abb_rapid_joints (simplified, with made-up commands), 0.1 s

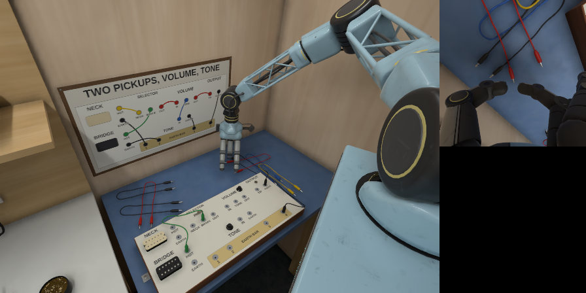R joints 71 80 50 93 102 -50 73, 609 -412 60, 0 1 -100, -50 86 1, 18, tips 0 -22 158, 30 125 157, 0 19 160, -30 124 157. Torso joints 775. Base. Camera 182 341 724, 44 -68 -59, -84 -55 2
MoveAbsJ [71.0,79.5,49.6,92.8,102.2,-49.9,73.0], v10, fine, tool0;
g_MoveTo 17.7;
Set_thumb [0.0,-21.7,157.6];
Set_index [30.3,124.5,156.8];
Set_middle [0.0,19.3,159.7];
Set_ring [-30.3,124.1,157.1];
Set_torso [774.6];
Set_base [0.0,0.0,0.0];

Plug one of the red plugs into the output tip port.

MoveAbsJ [71.7,79.8,50.1,92.9,101.3,-50.0,63.1], v30, fine, tool0;
g_MoveTo 18.0;
Set_thumb [0.0,-22.0,157.7];
Set_index [30.3,124.6,156.7];
Set_middle [0.0,19.4,159.6];
Set_ring [-30.3,124.4,156.8];
